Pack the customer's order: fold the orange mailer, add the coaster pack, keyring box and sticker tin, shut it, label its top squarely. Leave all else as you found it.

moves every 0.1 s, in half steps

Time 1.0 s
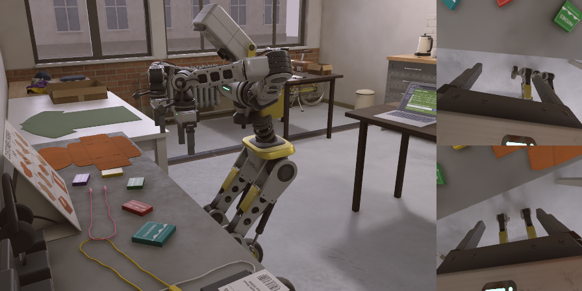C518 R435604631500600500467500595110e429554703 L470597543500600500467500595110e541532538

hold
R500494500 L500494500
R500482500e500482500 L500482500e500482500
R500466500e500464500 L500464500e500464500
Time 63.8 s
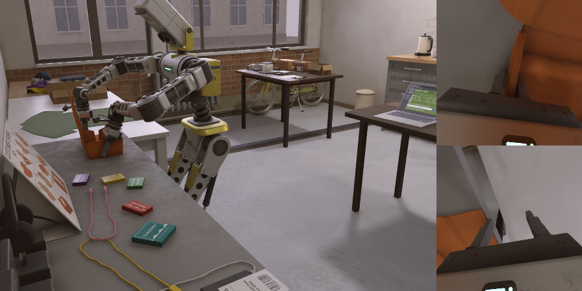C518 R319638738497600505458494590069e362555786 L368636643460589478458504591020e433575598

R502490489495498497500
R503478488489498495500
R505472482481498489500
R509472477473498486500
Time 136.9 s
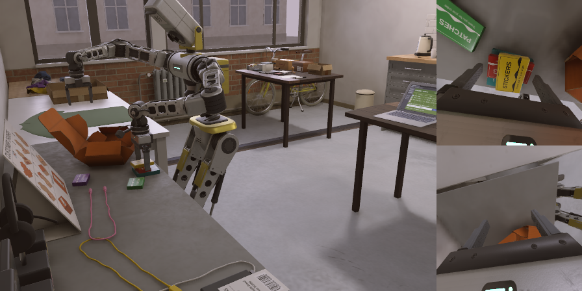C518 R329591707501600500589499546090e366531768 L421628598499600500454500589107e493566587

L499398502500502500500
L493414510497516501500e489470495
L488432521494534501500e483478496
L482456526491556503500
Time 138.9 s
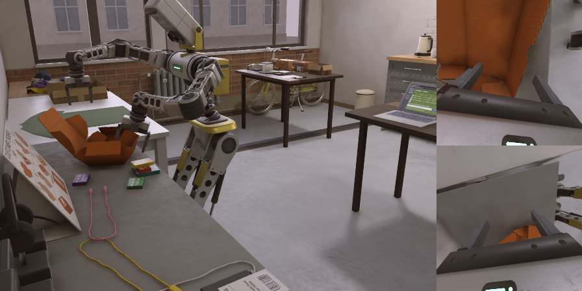C518 R329591707501600500589499546090e366530768 L399628636467594497594534508107e472573590

L497516498
hold
hold
hold
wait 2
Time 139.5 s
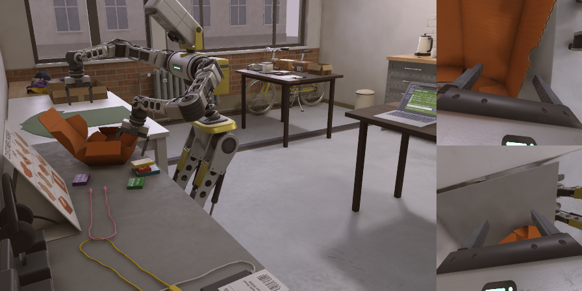C518 R329591707501600500589499546090e366531768 L399630636466594497594534509107e472574591

L500500500500500500460
L498500499500500500460
L500500500500500500460
L500500500500500500460
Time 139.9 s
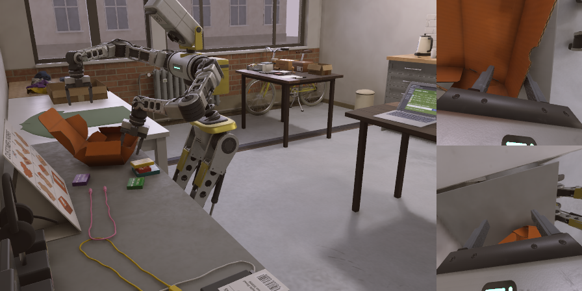C518 R329591707501600500589499546090e366531768 L399630636466594497594534509048e472574591

L500500500500500500460
L500500500500500500467
hold
hold
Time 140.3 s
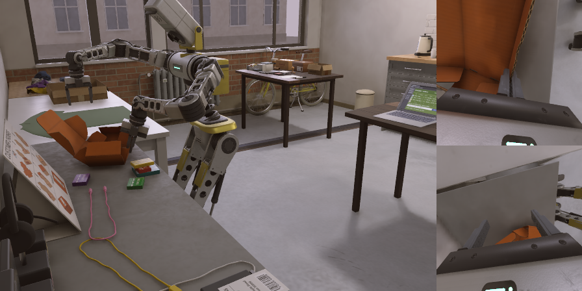C518 R329591707501600500589499546090e366531768 L399630636466594496594534509002e472574591

L497500505501498498500
L492500512502494494500
L488498521502488487500
L482498529504482481500
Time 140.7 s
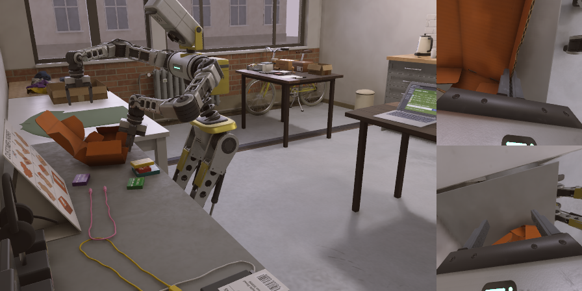C518 R329591707501600500589499546090e366531768 L397629639473596495595528516002e467575592

L479498534506478477500
L478498539507476476500
L477500540509476477500
L475500536509476477500
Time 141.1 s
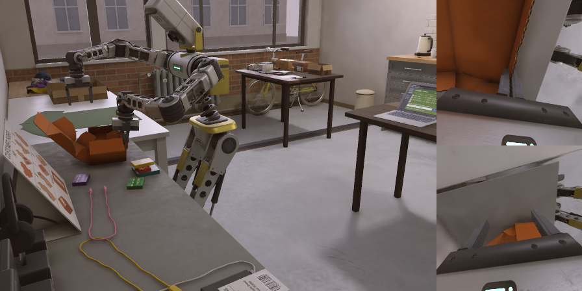C518 R329591707501600500589499546090e366530768 L392629647491599496593510534002e453576600

L479500531509480480500
L485500526507484486500
L492500519505488493500
L495500511
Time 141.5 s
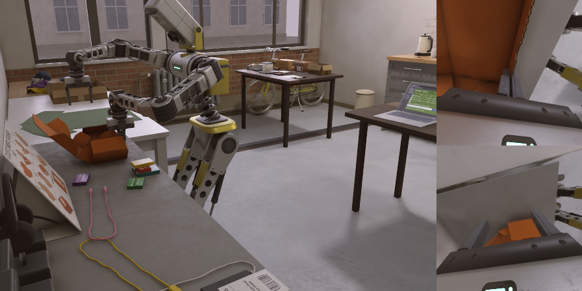C518 R329591707501600500589499546090e366530768 L389629652499600499589501545002e445577606

L497506505503496499500
L498512503
L500514500
hold
hold
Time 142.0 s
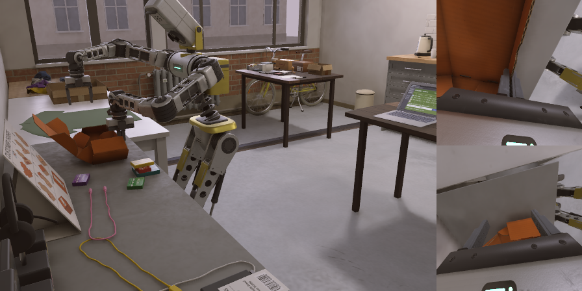C518 R329591707501600500589500546090e366530768 L389629652499600499589501546002e444578606

hold
hold
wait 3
R512508462500510500500
R528514424500520500500
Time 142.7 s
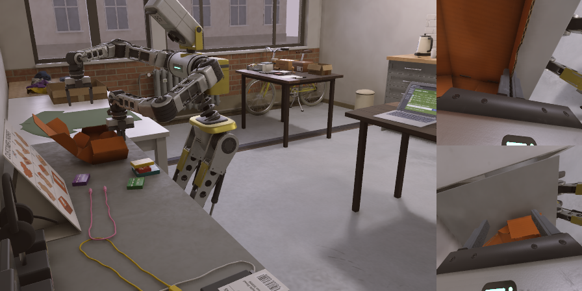C518 R331592702501600500591499541090e366531766 L389629652499600499589501546002e444578606

R535518407502524501500e498494428
R533516409500526500500
R532516411500526500500
R531522412500524500500
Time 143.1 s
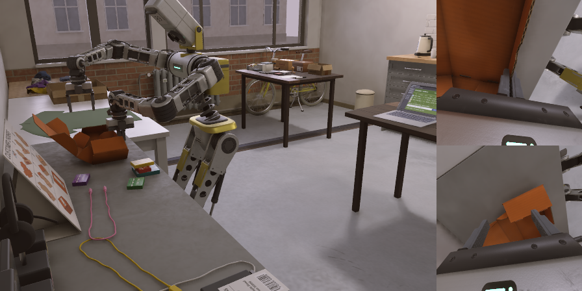C518 R339596682500600501597499523090e366531750 L389629652499600499589501546002e444578606

R522538423499520502500
R510558439499514502500
R499580463
R494590481500502500500
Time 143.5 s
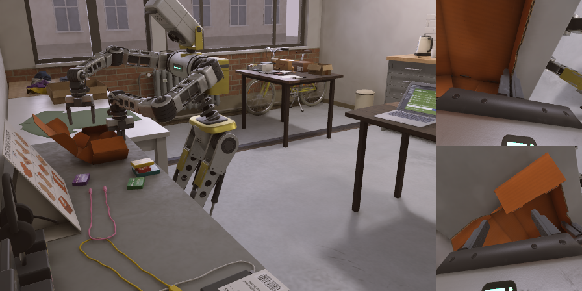C518 R341610671500600501599500515090e367538737 L389629652499600499589501546002e444578606

R493584493
R497570498
R500542500
hold
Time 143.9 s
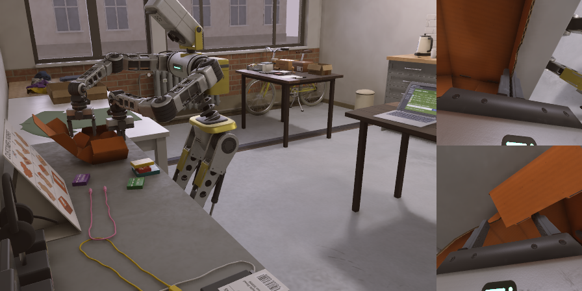C518 R340622671500600500599500514090e367546734 L389629652499600499589501546002e444578606

hold
hold
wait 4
R498502499
R496502499
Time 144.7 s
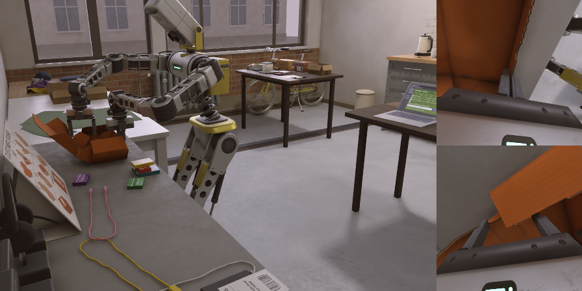C518 R340622671500600500599500514090e367546734 L389629652499600499589501546002e444578606

hold
R498502499
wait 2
R506502502501500496500
R513504506503500492500
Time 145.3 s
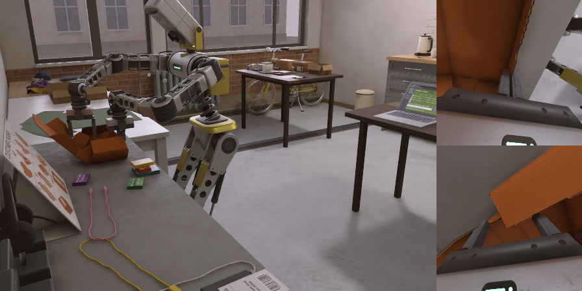C518 R340622671501600500599499514090e367546734 L389629652499600499589501546002e444578606

R519502511
R525502513
R527502514
R525504513e498484513
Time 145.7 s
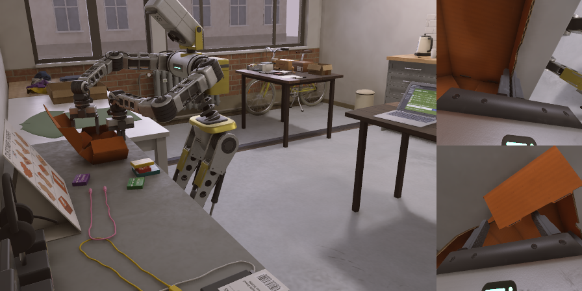C518 R344620673501600501599499514090e366544737 L389629652499600499589501546002e444578606

R524506514e498486513
R524508514501498496500e496496517
R514508515501486496500
R504510515503472495500
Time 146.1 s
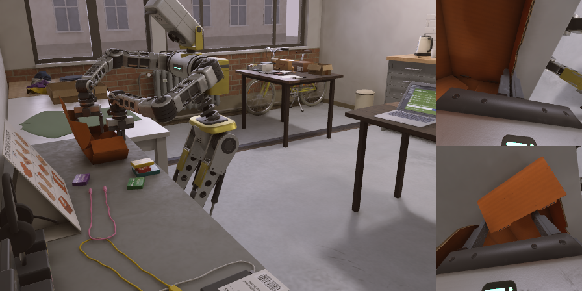C518 R348619675501600500598499519090e366541741 L389629652499600499589501546002e444578606

R500510514503466495500
R500510514501466496500
R499510516501466496500
R500510514501468496500
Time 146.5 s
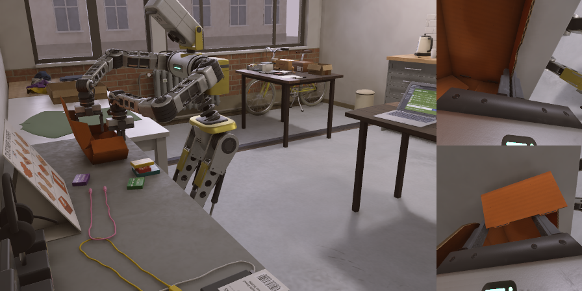C518 R347619678501600501591498542090e365542743 L389629652499600499589501546002e444578606

R510510514501478496500
R521512515
R532516517501500498500
R536518518501504498500
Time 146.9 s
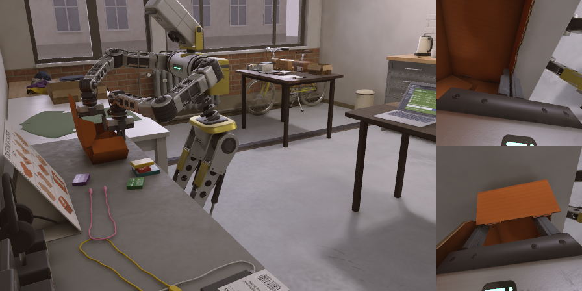C518 R351620680501600500587499550090e364541747 L389629652499600499589501546002e444578606

R527518514503504499500
R514518507503504499500
R506524502501504498500
R503532499501504498500 L500514500
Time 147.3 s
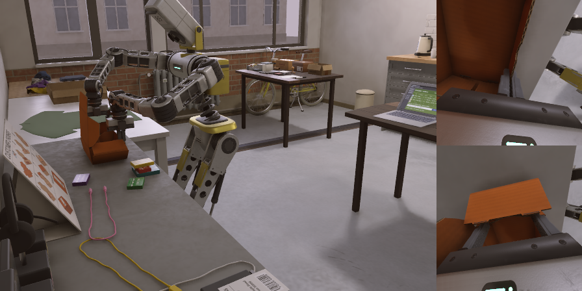C518 R353621682499600499588501547090e364540749 L389629652499600499589501546002e444578606

hold
hold
hold
hold
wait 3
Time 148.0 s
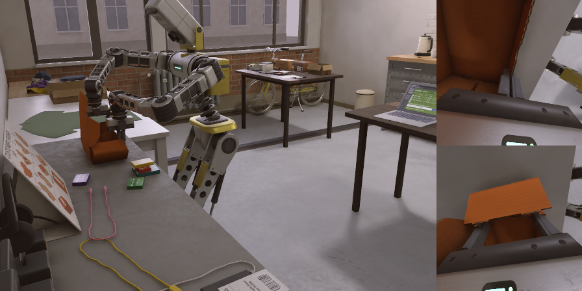C518 R353621682499600499588501547090e364540748 L389629652499600499589501546002e444578606

L500510500501500498540
L500506500501500498540
R503532502 L498498499502500501540
L498492499502500501527
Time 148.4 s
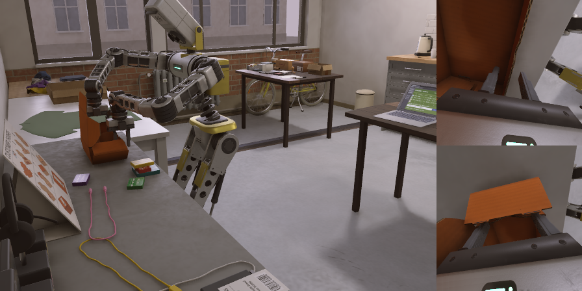C518 R353621681499600499589502546089e364540748 L389630652499600500589501546054e445578606

L497488498
L497478498e495482497
L499446494
L501416484502494501500
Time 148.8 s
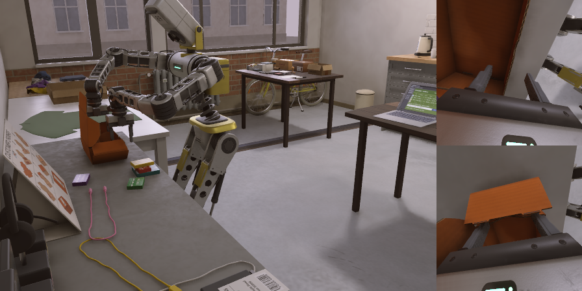C518 R353621681499600499589502546089e364540748 L389623652499600500589501546070e444574605

L506426460509464508500
R503532502502502497500 L506456434518430517500
L506482417527412521500
L500496415531410521500
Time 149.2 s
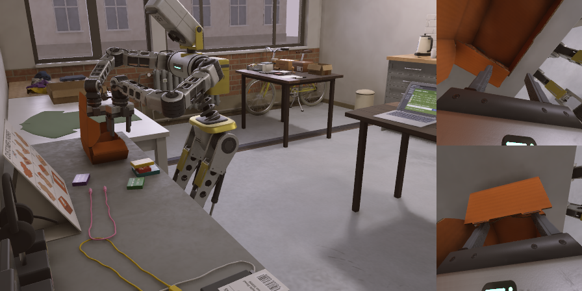C518 R353621681499600499589502546089e364540748 L391611639486599509560501580070e457572596

L491510428543414515500
L482518442555418511500e584518480
L474522446561422510500e580518487
L471524446561422510500
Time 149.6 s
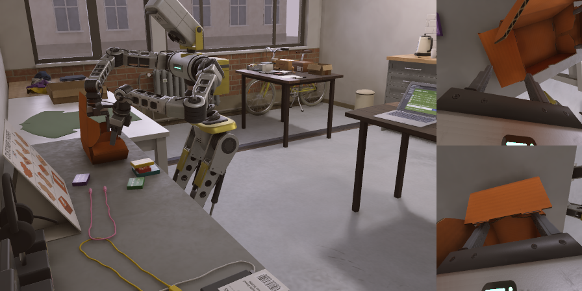C518 R353621681499600499589502546089e364540748 L388614626464589530504470595070e476576591

R505532503 L471524444560422512500
L472522449557428512500
L469518488542454509500
L467516533522484507500
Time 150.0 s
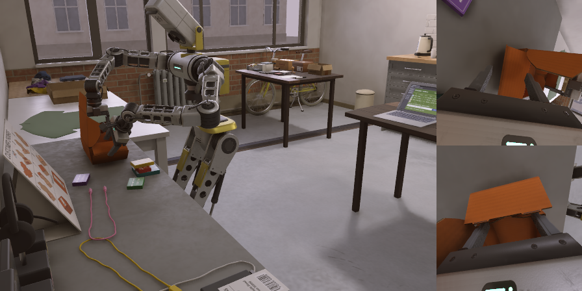C518 R353621681499600499589502546089e364540748 L382618617441571538466435568070e487581592

L468516553
L472518551
L473516547492500494500
L478514543482500490500
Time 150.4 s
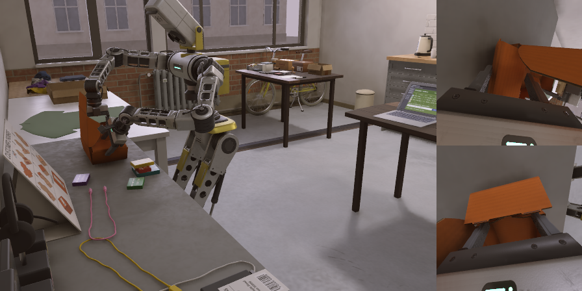C518 R353621681499600499589502546089e364540748 L376621628440570538466434567070e480586594

L483514532476500489500
L488520518473500486500
L490524510470500484500
L494526505468500483500
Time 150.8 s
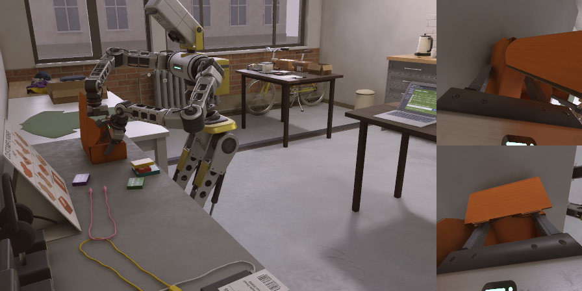C518 R353621681499600499589502546089e364540748 L374624633447582523460453578070e470586596

L498526499470500484500
L501526491472500484500
L505526486473500486500
L505526482475500490500e481492504
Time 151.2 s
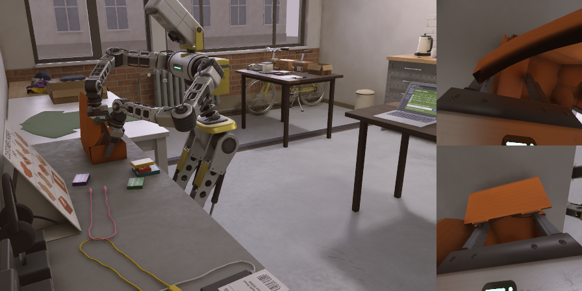C518 R353621681499600499589501546089e364540748 L374628633456590504456475586070e463585599

L503522485483500493500
L503518488
L502514489
hold
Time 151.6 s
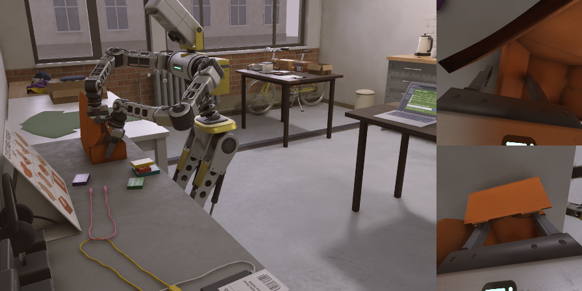C518 R353621681499600499589501546089e364540748 L375629632457590498456481588071e461584599

hold
L502512489498498496500
hold
hold
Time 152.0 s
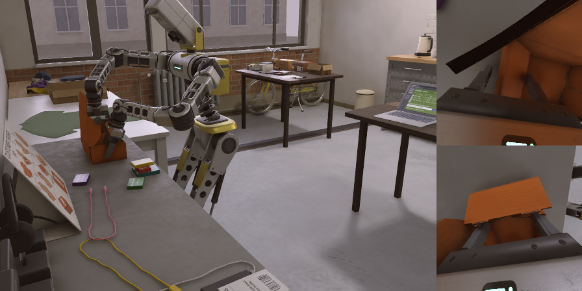C518 R353621681499600499589501546089e364540748 L375630632457590498456481588071e461584599

L497506501498500496479
L492502509
L494504505
L495504504
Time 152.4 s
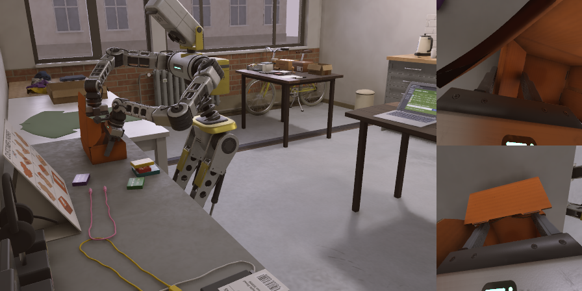C518 R353621681499600499589501546089e364540748 L374629633459591497455483588050e460584600

hold
hold
hold
hold
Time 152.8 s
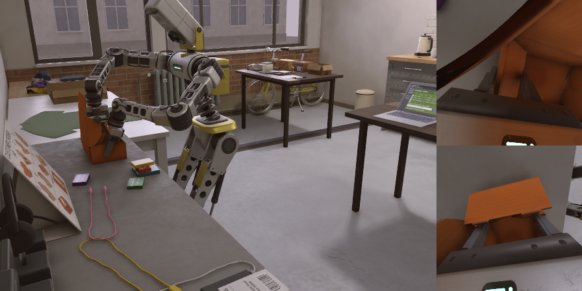C518 R353621681499600499589501546089e364540748 L374629633459591496455484588050e459584600

hold
L499508497497500501500
L502512489491500499500
L505518482488500497500
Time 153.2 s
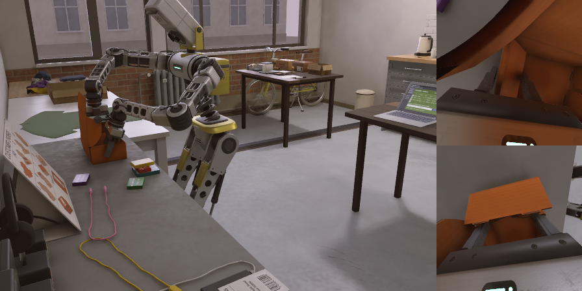C518 R353621681499600499589502546089e364540748 L375630632459591492455488589050e459584600

L507518478488500497500
L504512483
L501506491497498498500
hold
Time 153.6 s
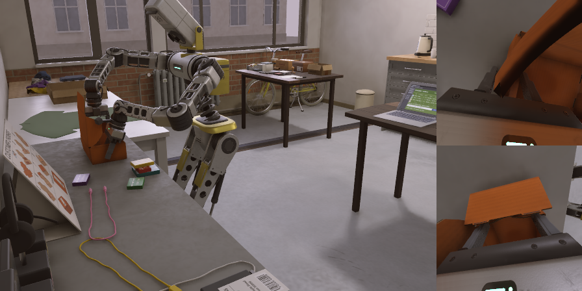C518 R353621681499600499589502546090e364540748 L376632630461591487454493589050e459585600

L497502498500500500500
hold
hold
hold
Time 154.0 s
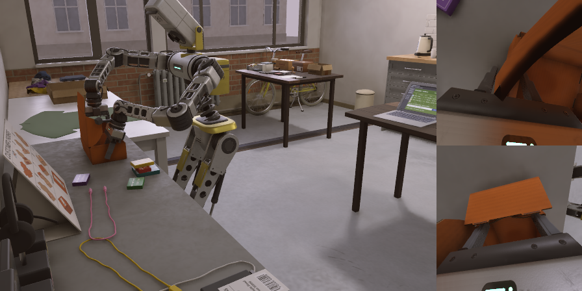C518 R353621681499600499589502546090e364540748 L376632630460591487455492589050e459585600

hold
L498506496
hold
L497506498
hold
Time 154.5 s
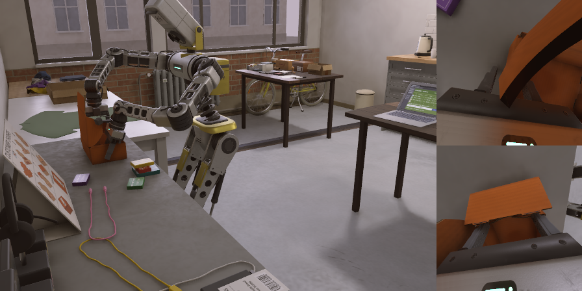C518 R353621681499600499589502546090e364540748 L376632629460591487455492589050e459585600

hold
hold
hold
L497506498489500502460
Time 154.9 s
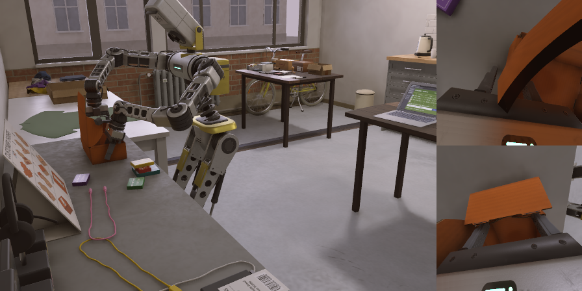C518 R353621681499600499589502546090e364540748 L375632629460591487455492589050e459585600

L495510497479500505460
L496508495485500504463
L497504498
L496506502
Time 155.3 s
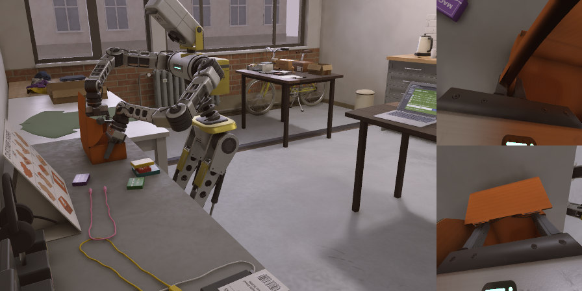C518 R353621681499600499589502546089e364540748 L375633628458588478454500589009e459585601

L496508502
L496510502500500500497
L496516502
L496528502
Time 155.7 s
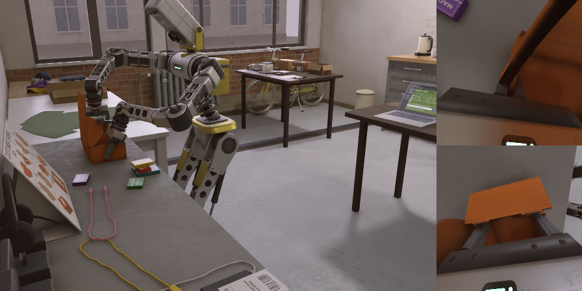C518 R353621681499600499589502546089e364540748 L375633628458588478454500589008e459586601

L496542502
L496544502
L496544502502500497507
L498542503503500495500
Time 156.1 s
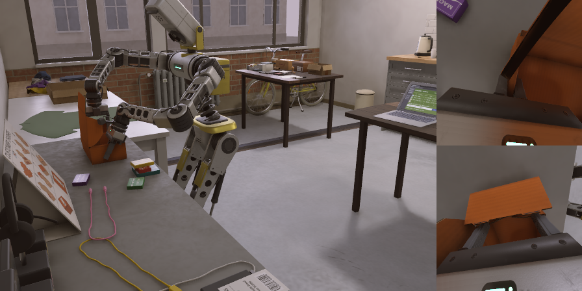C518 R353621681499600499589502546089e364541748 L375634628456587477454500589009e459586601

hold
hold
hold
hold
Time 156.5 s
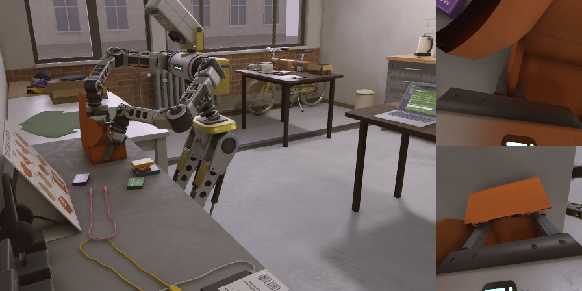C518 R353621681499600499589501546089e364541748 L375636628458588478454500589009e459587602

hold
L497534501497500498511
L499540497492500494500
L499546497
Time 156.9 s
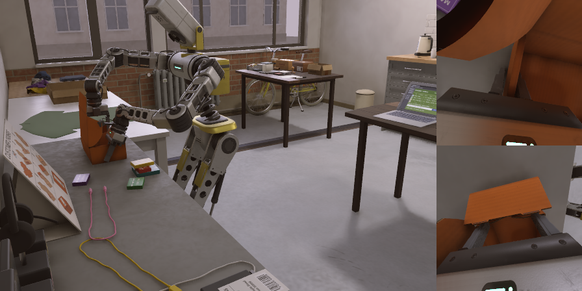C518 R353621681499600499589501546089e364541748 L376636628459588476455503589020e458587602

L498552499
L497552498496500499500
L497550498
L497534498
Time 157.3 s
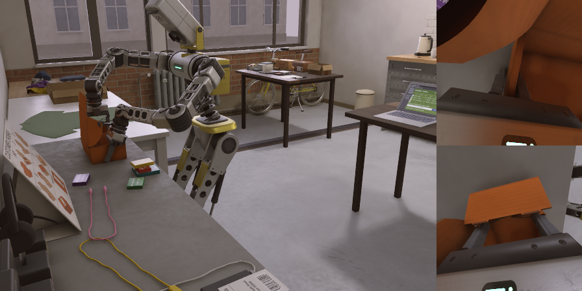C518 R353621681499600499589501546089e364541748 L376637628461589477456504589020e458587602

L497522498
L495518497495498504500
hold
hold
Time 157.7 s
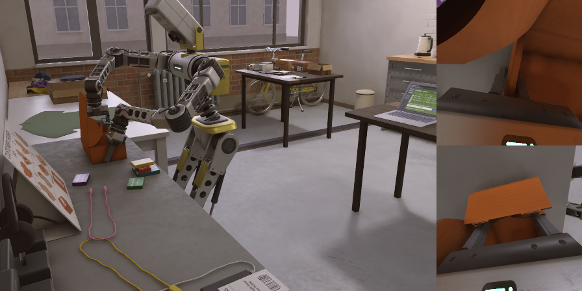C518 R353621681499600499589501546089e364541748 L376636628461589476455504589020e458587602

hold
hold
hold
hold
R502488504502500497481
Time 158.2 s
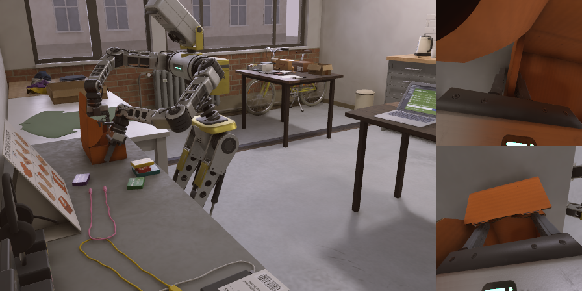C518 R354621681499600499589501546089e364541748 L376636628460588476455505589020e458587602

R504446505501496498500e504464512
R505422506495482504500
R513434513488464507500
R517464521480440511500
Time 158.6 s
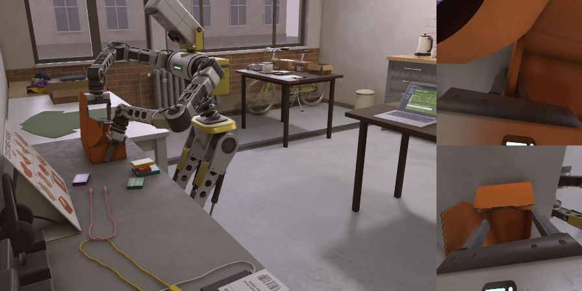C518 R356607684497600493578507562087e365533755 L376636628460588476455505589020e458587602

R519488525473420515500
R501508527467416526500
R476520525462422534500
R454530522458426539500e521544604
